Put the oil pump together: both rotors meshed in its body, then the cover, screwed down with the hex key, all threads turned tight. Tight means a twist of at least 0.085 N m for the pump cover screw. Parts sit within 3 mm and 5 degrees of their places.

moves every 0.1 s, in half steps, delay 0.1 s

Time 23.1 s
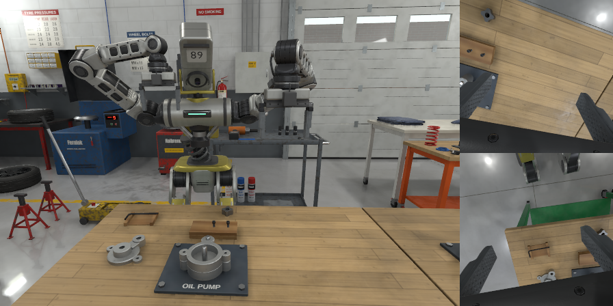C515 R439523482500600500600500503110e369481493 L538537421500600500600500503110e566497485

hold
B500500506
B500500519
B500500531
L504500501 B500500532
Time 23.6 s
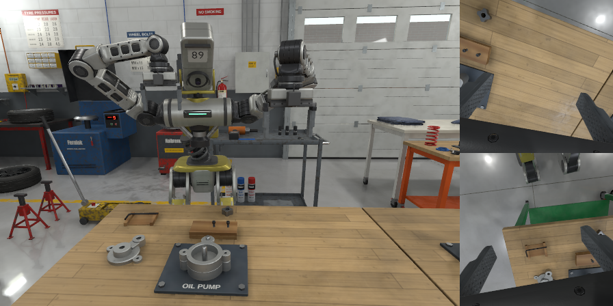C515 R441523481500600500600500506110e371481491 L541537422500600500600500506110e568497488

B500500521
L498500500 B501500510
B503500510
B506500520
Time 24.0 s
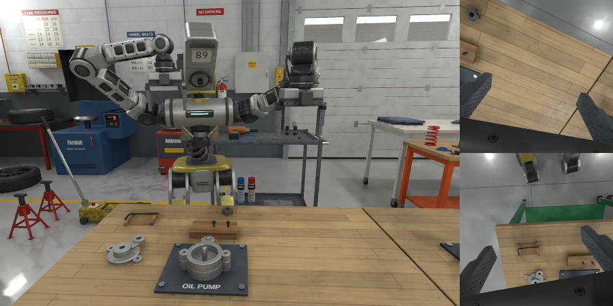C515 R446523479500600500599500513110e375481484 L550537428500600500599500513110e572497495

B509500531
L502500500 B512501542
L502500500 B515501551
B517501559
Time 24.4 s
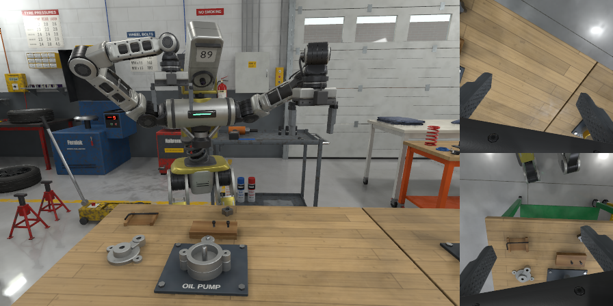C515 R454523473500600500597500523110e381481473 L563537433500600500597500524110e576497501

R502500498 B518501565
R502500500 L500500502 B520501570
L502500502 B521501574
B522501577
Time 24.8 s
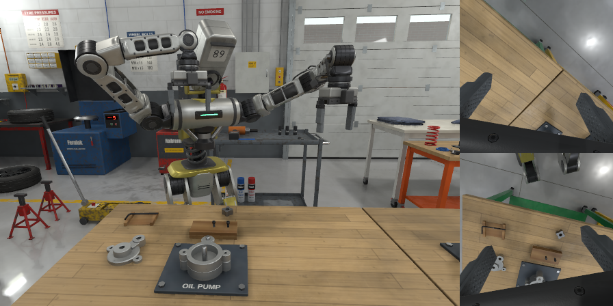C515 R471523464500600500590500543110e399481450 L586537448500600500590500543110e585497516

B522502578
B522502578
B522502576
B521501572
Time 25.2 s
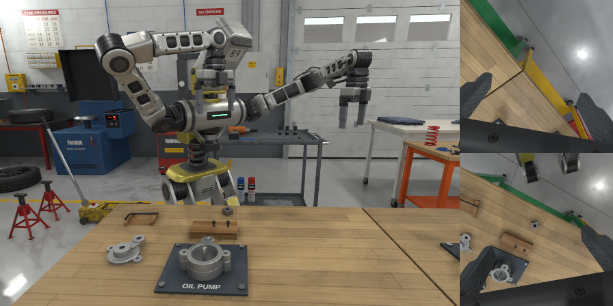C515 R493523458500600500578500563110e426481427 L609537470500600500577500563110e591497536

B519501567
B517501561
B515501553
B512501544
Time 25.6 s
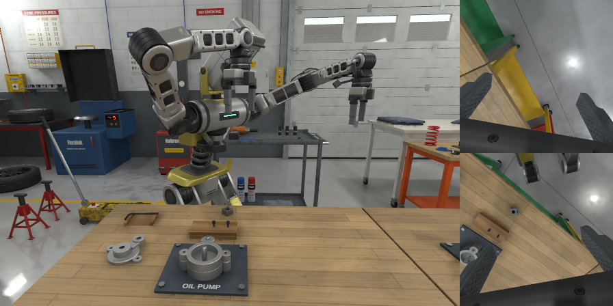C515 R512523457500600500563500577110e454481413 L623537492500600500563500577110e592497554

L498500498 B510500535
B507500526
B504500515
R498500500 L498500498
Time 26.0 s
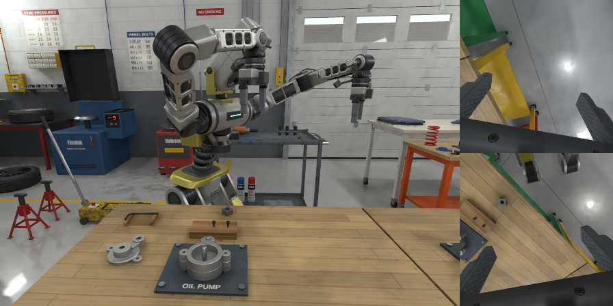C515 R521523458500600500555500583110e470481408 L628537504500600500555500583110e592497564

hold
hold
hold
hold
R494506487500504500500
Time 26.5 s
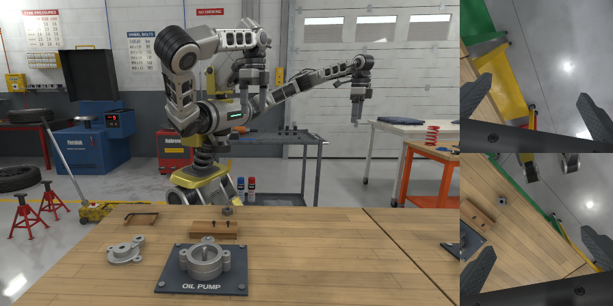C515 R521523458500600500555500583110e471481408 L628537504500600500555500583110e591497564

R488514472500510500497
R479526449500518500500
R470534427500526500496
R460542410500532500500e424558465
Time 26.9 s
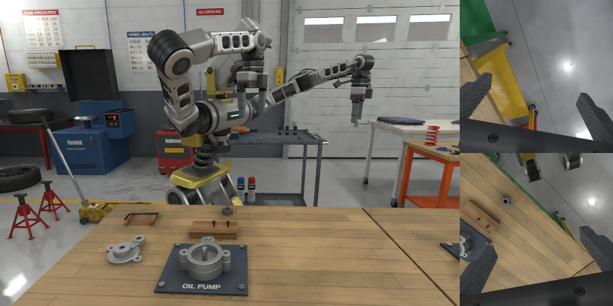C515 R519526452500600500561500579107e466485404 L628537504500600500555500583110e591497564

R457548401500536500496e415568470
R456550399500536500500e416578476
R456550397498536500497e422582483
R454548395498536502500e426580492
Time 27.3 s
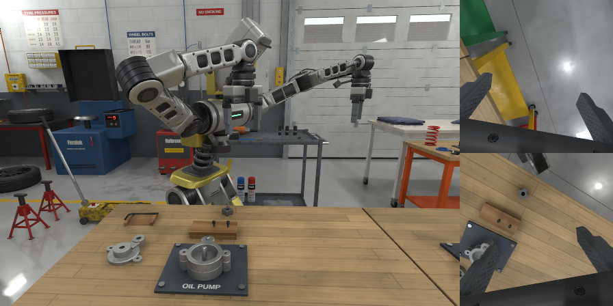C515 R510536431500600501580499560099e449501397 L628537504500600500555500583110e591497564

R454550395500536502497
R456550395500538500500
R456550395498538500497
R454550395498536502500
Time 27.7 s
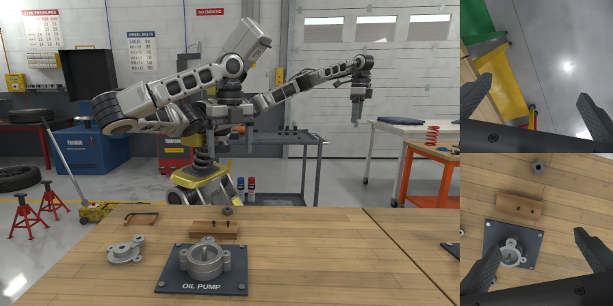C515 R500547408500600501593499536093e434518396 L628537504500600500555500583110e591497564

R454548395498536502500
R456548393498538500500
R456550393498538500495
R456550393498536500500
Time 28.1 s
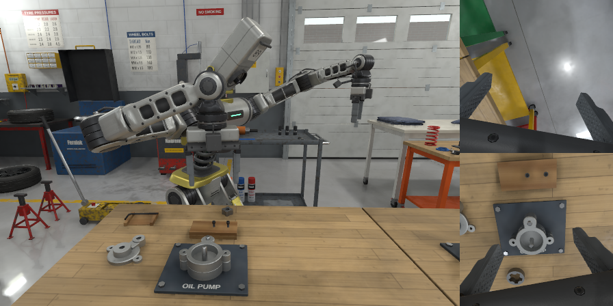C515 R491558385500600501600500508090e425529400 L628537504500600500555500583110e591497564

R456548393498536502500
R456548393498538502500
R456550393498538500500
R456550393498536500500
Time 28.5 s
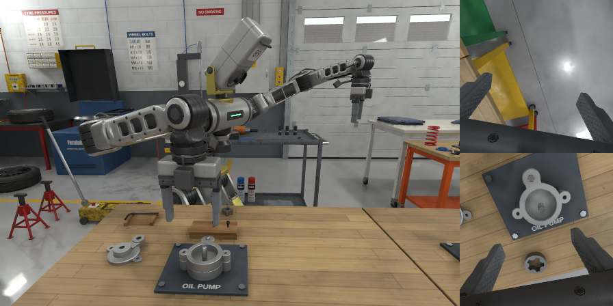C515 R482568364500600501599501484085e423531401 L628537504500600500555500583110e591497564

R458548393498536500500
R463542402496534499500
R467536415496528499500
R476524438498520500500
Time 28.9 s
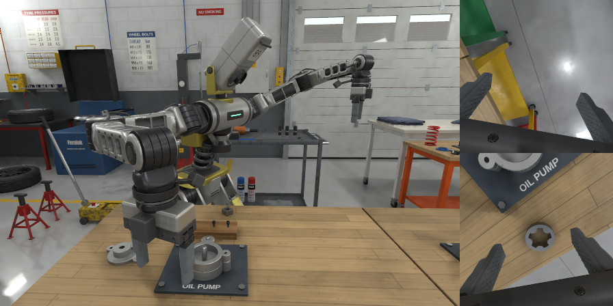C515 R472580339500600501589500454085e429528397 L628537504500600500555500583110e591497564

R487514460498512500500
R497506479
R501502492498502500500
hold
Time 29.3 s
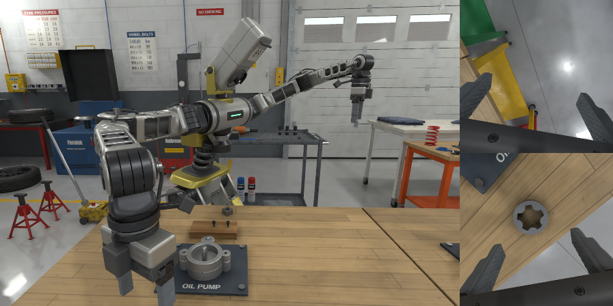C515 R468584330500600501584500445085e436526394 L628537504500600500555500583110e591497564

hold
R503506505500500500496
R503516508500500500491
R502530514
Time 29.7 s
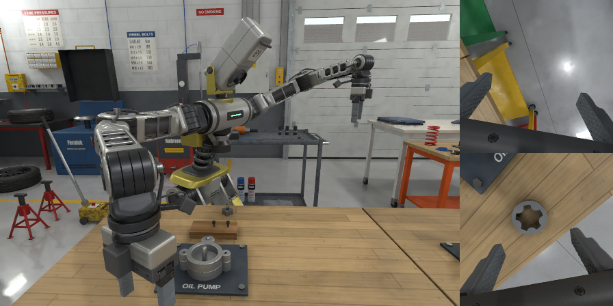C515 R468585330500600500583500445082e436526395 L628537504500600500555500583110e591497564

R503540519500500500497
R504542517
R503538510
R499532506
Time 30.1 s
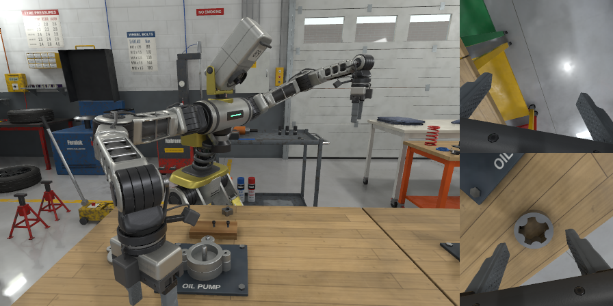C515 R469593334500600500583500445073e433528396 L628537504500600500555500583110e591497564

R500528502
R500520500
R500512500
hold
